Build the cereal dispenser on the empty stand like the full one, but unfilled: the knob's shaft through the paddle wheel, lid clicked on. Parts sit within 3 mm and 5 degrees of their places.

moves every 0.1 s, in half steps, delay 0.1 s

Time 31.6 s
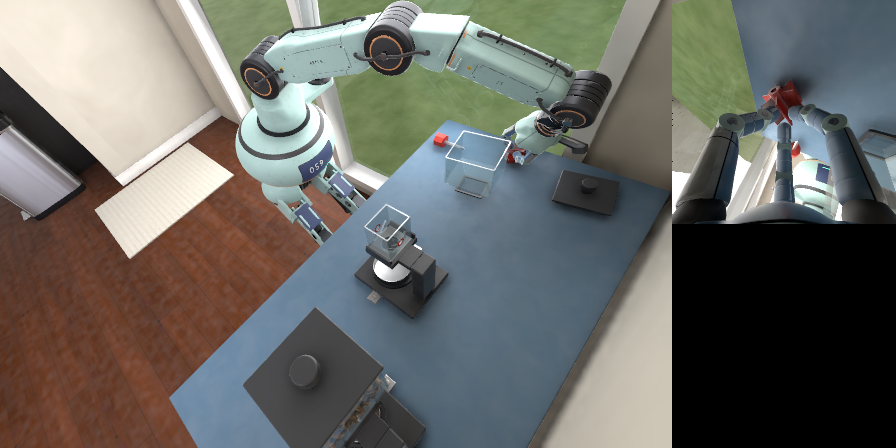C551 R582658413493585552408514464010t500487647i512507647m488507647e514578420

Rt500505500i495497500m505497500
Rt500501500i499500500m505497500
Rt500502499i496498498m503498498
Rt500505497i492495495m507497496
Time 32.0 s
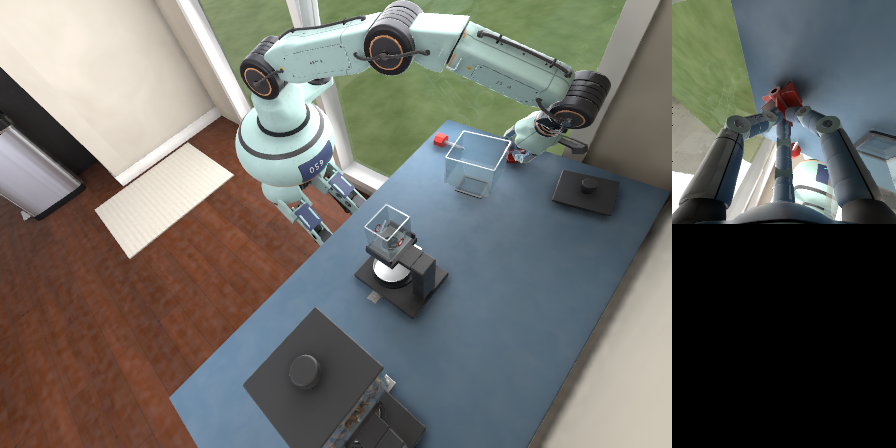C551 R582659413493585552408514464004t500490647i509505648m492504648e514578421

Rt500509495i488493492m510496493
Rt500510495i487492492m511496493
Rt500506497i491494495m507498496
hold
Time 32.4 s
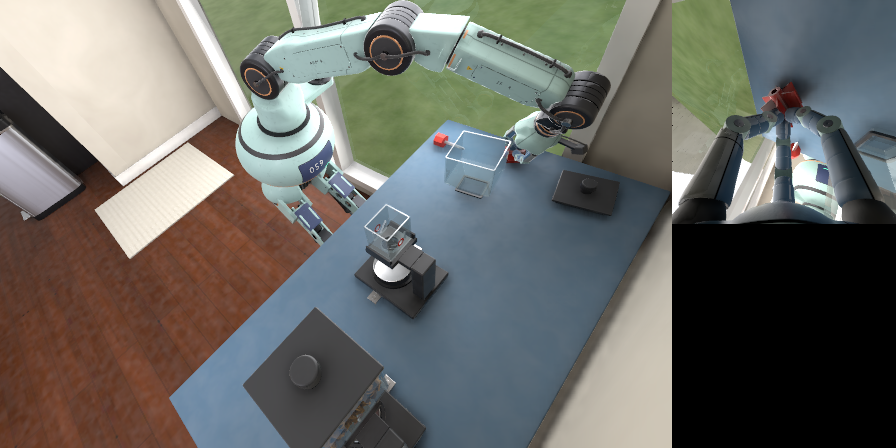C551 R582659413493585552408514464001t500492646i508505647m493503646e514578421

hold
Ri491493494
hold
hold
R500476500
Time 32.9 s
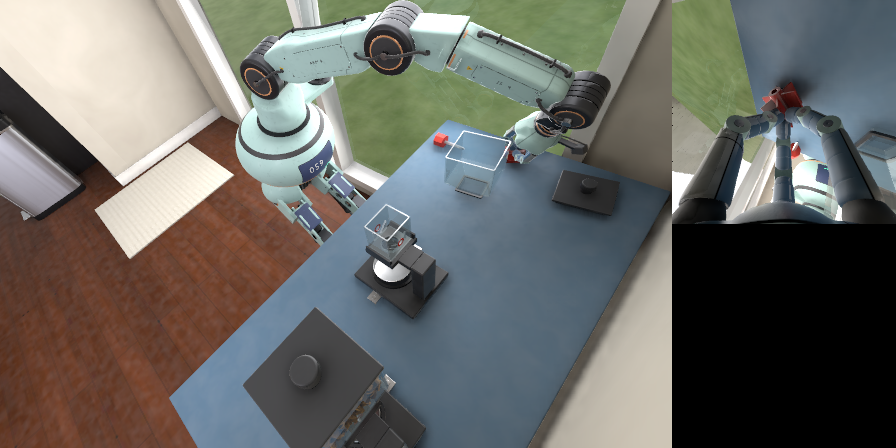C551 R582659413493585552408514464001t500492646i509505647m493503646e514578421

R500448500
R495422497499494494500m507499497
R487406491498484489500
R475392480497474483500
